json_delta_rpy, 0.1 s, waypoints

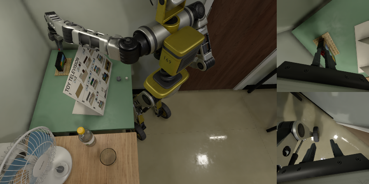R 85 -271 575, 0 0 -100, 18 -98 0, 48. L 596 382 890, -3 17 -99, -99 -16 0, 15. Base. Camera -339 532 1677, 36 -36 -86, -66 -75 4

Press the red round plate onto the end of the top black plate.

{"right": {"position": {"x": 0.0, "y": 0.2, "z": 0.1}, "rotation": {"roll": 0.0, "pitch": -0.4, "yaw": 0.0}}, "left": {"position": {"x": 0.0, "y": 0.8, "z": -16.3}, "rotation": {"roll": 0.0, "pitch": -0.1, "yaw": -0.9}, "grip": 0.00}}
